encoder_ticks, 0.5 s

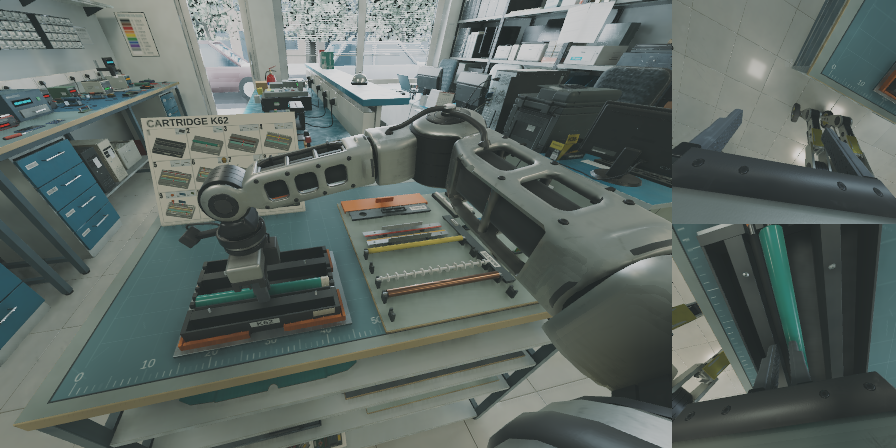R joints 96 18 -102 94 95 -82 -1, 429 -33 59, -1 -4 -100, 97 -24 0, 15. L joints 2 113 11 113 116 -92 25, 333 391 220, 0 0 -100, 0 -100 0, 110. Torso joints 417. Base. Head -25 37. Camera 119 -37 424, 72 -34 -60, -42 -91 0
3143,2247,887,3114,3132,1117,2036,15,2072,3328,2168,3332,3363,998,2333,110,417,0,0,2048,1763,2468

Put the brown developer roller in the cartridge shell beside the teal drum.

3180,2387,905,3250,3143,1087,2032,18,2072,3329,2168,3332,3364,998,2333,110,417,0,0,2048,1763,2468
